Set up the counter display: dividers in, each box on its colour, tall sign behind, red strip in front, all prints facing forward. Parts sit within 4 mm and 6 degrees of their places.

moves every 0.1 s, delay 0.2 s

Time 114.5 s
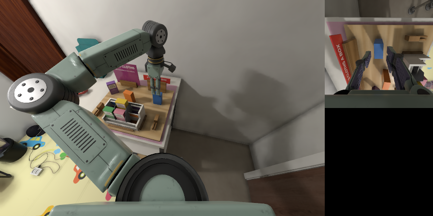C552 R493596359500600500475500403041e428551297

hold
R500503500
R500507500
R500513500
R500517501
R499515500
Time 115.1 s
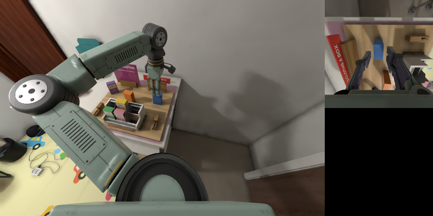C552 R493598359500600500475500403041e428552298

R500509500
R500504500
R500502500
hold
R500500500500500500484
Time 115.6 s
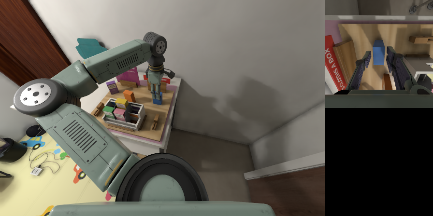C552 R492604359500600500475500403041e427555298

hold
hold
hold
hold
hold
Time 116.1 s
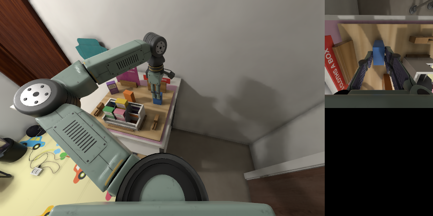C552 R492604359500600500475500403028e427555298

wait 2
R500494500
R499486500500499500500
R497477499500495500500
R495470498500491500500
R491468496500485500500
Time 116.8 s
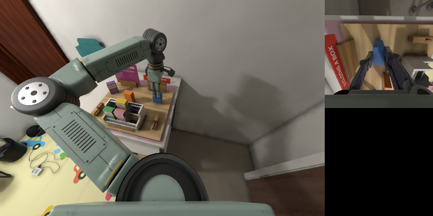C552 R492598359500600500478500402027e428552297

R487470495500478500500
R483474494499474500500
R481475494499470500500
R481476493500469500500
R481476493500469500500
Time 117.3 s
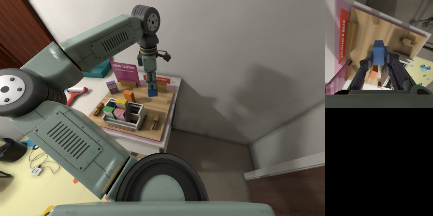C552 R484583356500600500520500402027e427542289

R481477493500469500500
R481476493500469501500e498491486
R481477493499469501500e498494488
R481479493499469500500e498497490
R481481493500469500500e497499490
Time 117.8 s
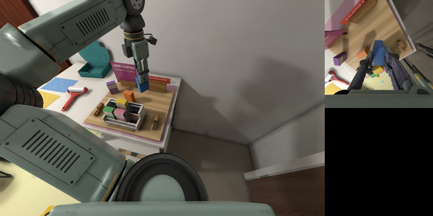C552 R475571353500600500566500425027e427535281

R481484493500469500500e495503492
R481489493500469500500e495503492
R481493493500469500500e495503491
R481495493500469500500e495504491
R481498493499469500500e494507493
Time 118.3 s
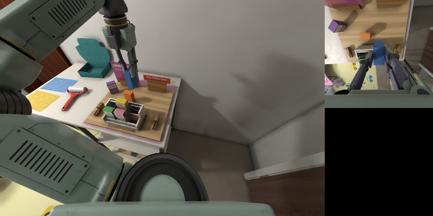C552 R464562349501600500598500481027e424535275

R481500493499469500500e494505491
R481500493500469501500e495503489
R482499493500469501500e495503489
R481500493500469500500e495503489
R481501493500470500500e496503489
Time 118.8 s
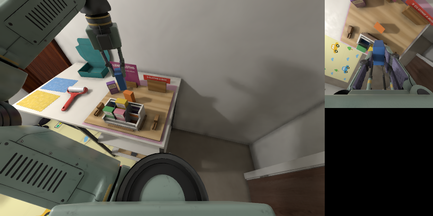C552 R453561345500600500592500539027e421538269

R480501492499469500500e496505490
R481500493499469500500e496504490
R481501493500469500500e496503490
R484504494500472501500e497501488
R486508495500476501500
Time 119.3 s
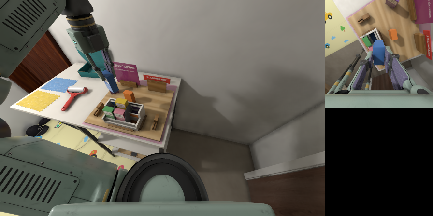C552 R444562341501600500561500579027e419540265

R489513496500482500500
R491518496500486500500
R495523498500491500500e498502488
R497526499500495500500
R499523499500498500500
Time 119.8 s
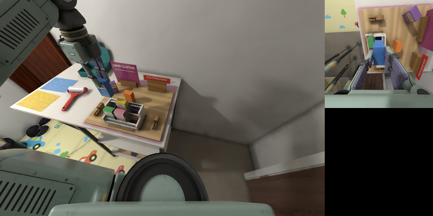C552 R438570339500600500527500596027e417541257

R500515500
R500507500
R500502500
hold
hold
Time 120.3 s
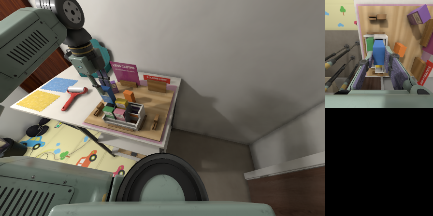C552 R437577339500600500525500597027e416544255

R501500500
R501502500
R501508500
R501515500
R500522500500499499500
R500526500
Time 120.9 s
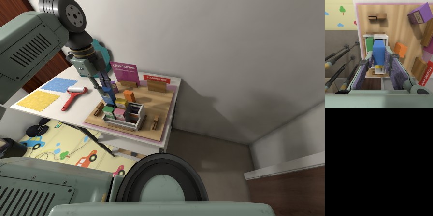C552 R438581339500600500526500597027e415545255

R500525500
R500520500
R500513500
R500508500
hold
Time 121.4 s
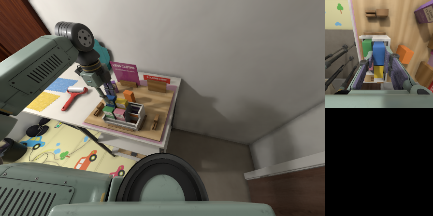C552 R438592339501600500525500597027e414550254

hold
R499500500500500500508
hold
R500500500
hold
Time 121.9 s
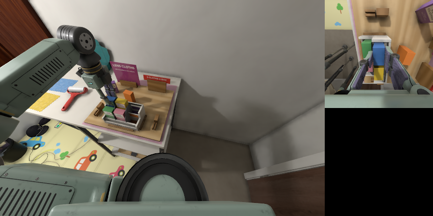C552 R438593339501600500525500597034e413551254

R500499500
R500494500
R500486500500501500500
R501477500500503500500
R501471501500505500506
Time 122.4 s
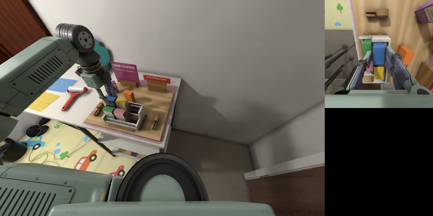C552 R438590339501600500525500597035e414549254

R501470503500509500500
R502474503500514500500
R503482505500519500500
R504489506500523500500
R504495507500527500500e503495508
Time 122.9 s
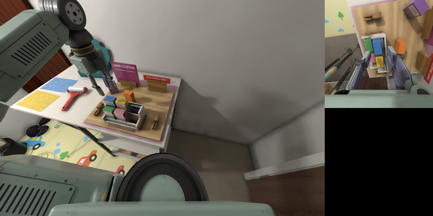C552 R438577340501600500542500591041e416545256

R504499507500530501500e503495507
R505500507500531501500
R505500508500532500500
R504500508500532500500e502497506
R505500507500532500500e503494505
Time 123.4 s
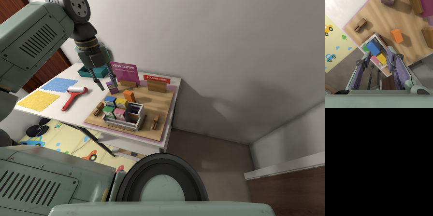C552 R441575344500600499586500551041e416545263

R505500507500531500500
R505501508500532500500
R505500508500532500500e503497506
R505500507501532500500e504494504
R505499507501532500500
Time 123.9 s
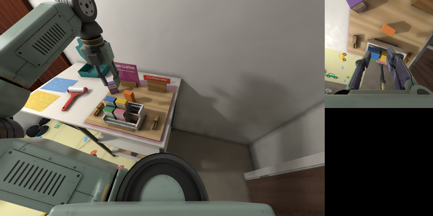C552 R443575348500600499600500500041e417546267

R505500508500532500500
R504500508500532500500e503496507
R505500508500532500500e504494505
R505500507500531500500
R505501508500532500500
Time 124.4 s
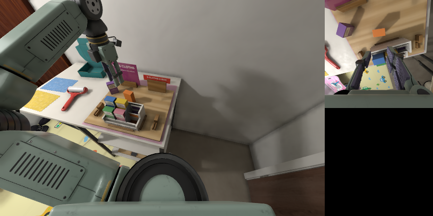C552 R446575352500600500582500443041e419545271

R505500508500532500500e503496506
R505500507500532500500e504493504
R504500507500531500500
R504501508500531500500
R505500508500532500500e502502508
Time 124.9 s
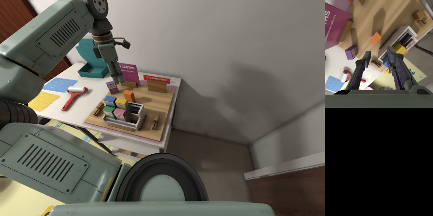C552 R449575356500600499531500405041e420545277

R505501507501532500500e503496504
R505505507501528500500e502499504
R504511506500524500500
R503518505500520500500
R502524503500516500500e497508500
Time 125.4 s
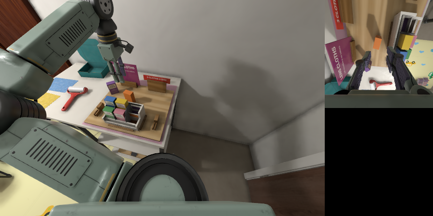C552 R451577360500600500481500402041e421545280

R501531502500510500500e497503495
R500534501500505500500e495507495
R500531501e495511497
R500522500
R500511500
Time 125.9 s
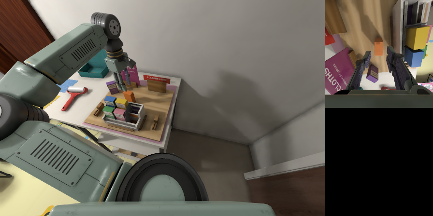C552 R452592361500600500460500408041e419550280

hold
hold
hold
R500503500
R500507499
R500513499500501500500
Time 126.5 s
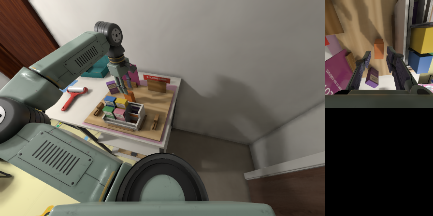C552 R452596362500600500460500408041e419552279

R500516500
R500514500
R500510500
hold
hold
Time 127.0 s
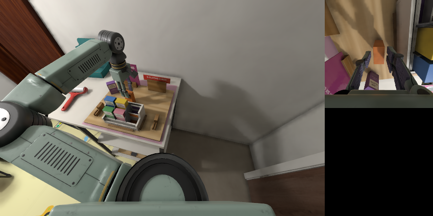C552 R452603361500600500460500409041e417556279

R500500500500500499484
hold
hold
hold
hold
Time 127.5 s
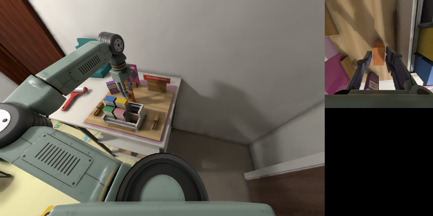C552 R452604361501600500460500409029e417556279

hold
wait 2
R500494500
R500486500500499501500
R500476498500495501500
R501469496500491500500
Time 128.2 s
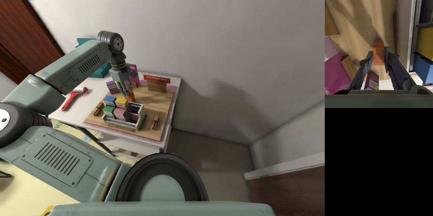C552 R452602361500600500460500408027e417556279

R502467493500485500500
R503469492500479500500
R503472489499473500500
R503475488499470500500
R504475488500468500500
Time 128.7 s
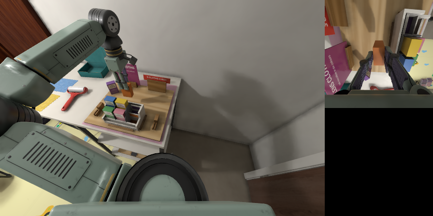C552 R453586358500600500486500401027e420546277

R504475488500469500500e504485491
R504475487500469500500e501493493
R503476487500469500500e499500497
R504476487500468500500e499500498
R504476487500468500500e500500499
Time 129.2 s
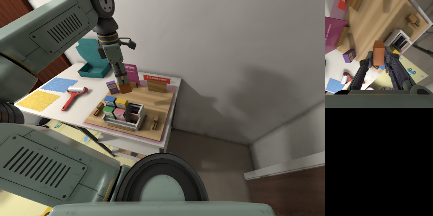C552 R455573351500600500543500410027e422538272

R504479487500468500500e500500499
R503482488499468499500e500499498
R503486488499469499500e500498497
R504489487500469500500e499499496
R504493487500469501500e498501495
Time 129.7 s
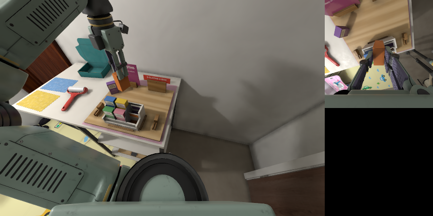C552 R457560344500600500589500455027e422537270

R504497487499468500500e498502495
R504499487499468500500e497503494
R503500488500469500500e497503494
R504500488500469500500e497503493
R504500487500469500500e497502492
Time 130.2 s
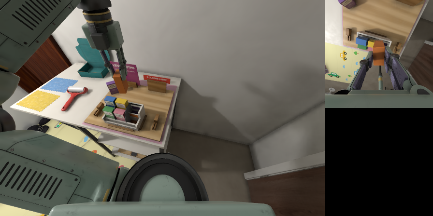C552 R459559337500600500599500512027e420539266

R504500487500468500500e498501491
R504499487500469500500e498501492
R504500488499469500500e498500492
R503500488499469499500e498500491
R503501488500469499500e498502491
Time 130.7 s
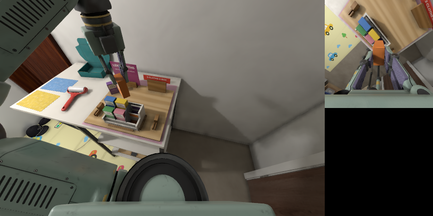C552 R461558330499600500580500560027e419539263

R503503488500471500500e498502490
R503507490500476500500e498502491
R503512492500480500500e497504492
R502518494500484500500e496506491
R501522496499489500500
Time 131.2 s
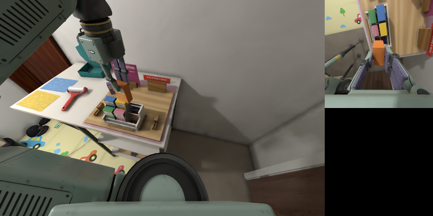C552 R463561324500600500539500592027e418540258

R501526497499494500500
R500529498e497506489
R500524500e500499488
R500516500e501497490
R500507500e500498494
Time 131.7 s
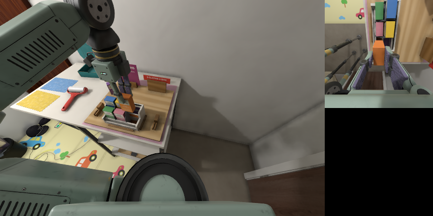C552 R463574322500600499526501597027e416543253

R500502500
hold
hold
R500501500
R499503500
R499510500500499499500
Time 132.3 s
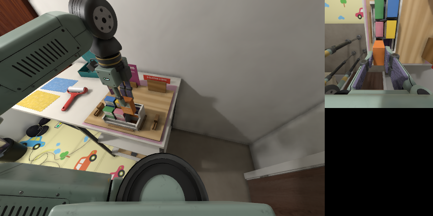C552 R463577323500600499526501597027e416542250

R500518501
R500525501
R500531500
R500531500
R500530500
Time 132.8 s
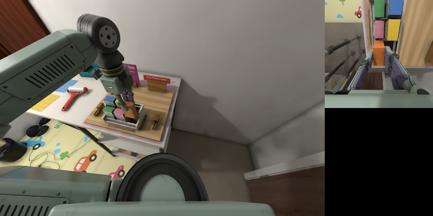C552 R463586323501600499525501597027e415546250

R501527501
R501522501
R500514501
R500507500
R500503500
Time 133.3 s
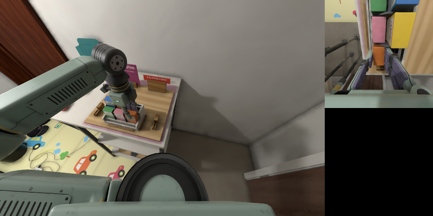C552 R463601323501600499525501597027e413552249

hold
hold
R500501500500500500508
hold
hold
hold
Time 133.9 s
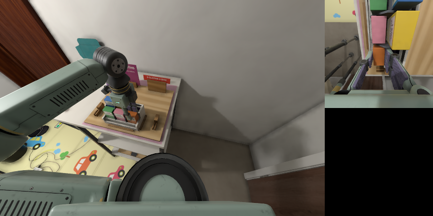C552 R463602323500600499525501597030e413553250

R500496500
R500491500
R500481500
R500470500e504489502
R499463501500501500500e505487504
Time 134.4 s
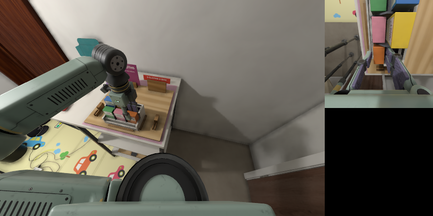C552 R463598323501600499525500597035e413551249

R498463503500503500500e505486505
R496467506500507500506e504489508
R493473509500511500500
R490480513500516500500
R488486517500520501500e504493513
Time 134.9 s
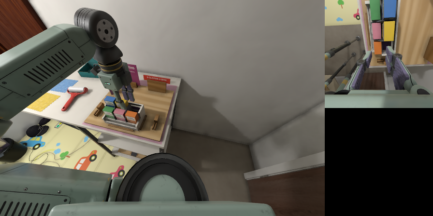C552 R462581325500600500532500595039e415546251

R486491521500524501500e504493512
R484496524500528500500e501503518
R482500525500529500500e501503517
R481501526500530500500e502500514
R482499526501530501500e503500516
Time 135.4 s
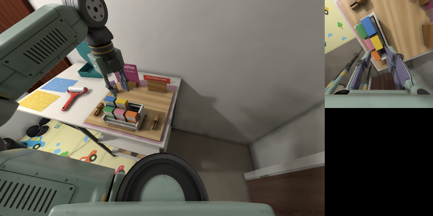C552 R453575337501600499573500568041e416545261

R482500526501531501500e504497514
R482501526501531500500e504498515
R482500526501531500500
R482500526501531501500
R482501526501531501500e506497517
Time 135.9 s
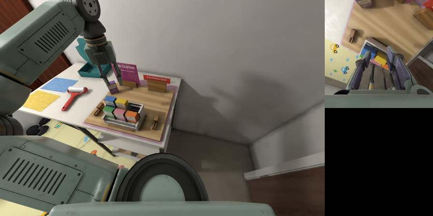C552 R444575351501600499598500518041e418545270

R482500526501531500500e507496516
R481499526501531500500e507501519
R482501526501531500500
R482501526501530501500
R482500525501530501500
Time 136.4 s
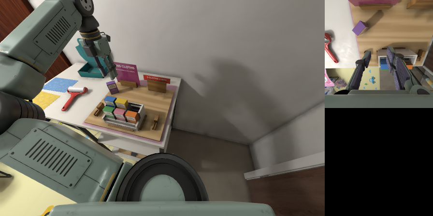C552 R434575365501600500592499461041e422546281

R482501525501530501500
R484504524501527501500
R486509521500525501500
R489515517500520500500
R491522514501515500500
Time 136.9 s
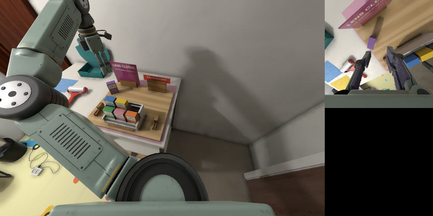C552 R425577378501600499561499420041e427548294

R493528510501511501500e498506500
R496533505501507501500e494507495
R499531502501503500500
R499525501
R500515500500500500500
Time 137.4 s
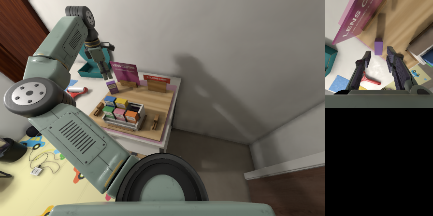C552 R422592382500600500545500411041e426554295

R500506500
hold
hold
hold
R501502500
R501506500
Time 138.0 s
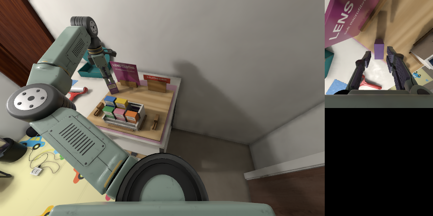C552 R421596382500600500545500411041e425556295

R500513500
R499516499
R499514499
R500510500
R500505500
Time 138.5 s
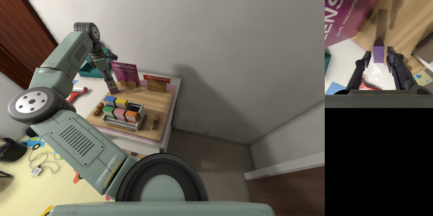C552 R422602382500600500545500411041e424558294

hold
hold
R500500500500500500484
hold
hold
hold
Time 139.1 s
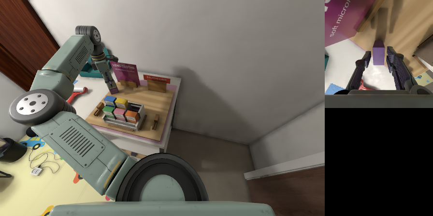C552 R421604382500600500545500411039e423559293

hold
hold
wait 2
R500493500
R501485499500501500500
R504473495500502500500
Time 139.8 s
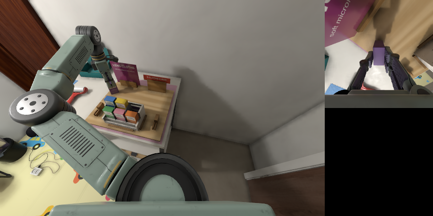C552 R421603382500600500545500411027e423559294

R508464491500503500500
R513459484500506500500
R519458478500509500500
R523458473500511500500
R526458470499512500500
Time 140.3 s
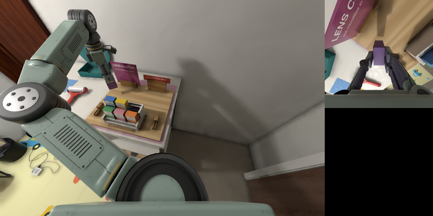C552 R426586377500600500538500408027e424550289

R527461469499513500500
R528464468499514500500
R529472465499514499500
R532481463499515499500
R535489460500516499500
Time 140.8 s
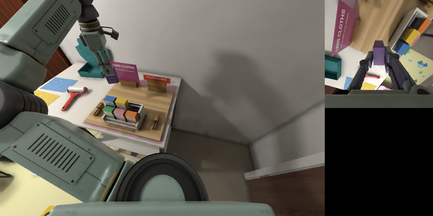C552 R439567362499600501518501402027e423541281

R536496458500517500500
R534501459499516500500e494498477
R532505463498515499500e496496479
R526512470499513499500e497498481
R519519479499509499500e495505486
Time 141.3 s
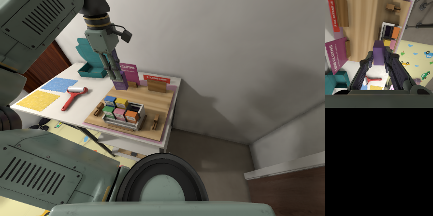C552 R457562341499600501489501401027e420540268

R510526489499505499500e494511493
R504529496
R502525499
R501517499
R500508500
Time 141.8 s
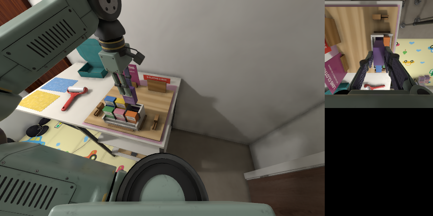C552 R466574331499600500474500403027e417544261

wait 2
R500500500
hold
R500501500
R500503500
R500508500
